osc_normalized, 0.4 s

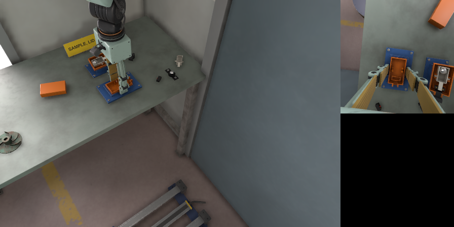R 701 419 32, -1 0 -100, 0 100 0, 66. Camera 403 -267 835, 38 44 -81, 80 -59 6

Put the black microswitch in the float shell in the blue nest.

[0.111, -0.025, 0.228, -0.014, -0.131, -0.147, 0.50]
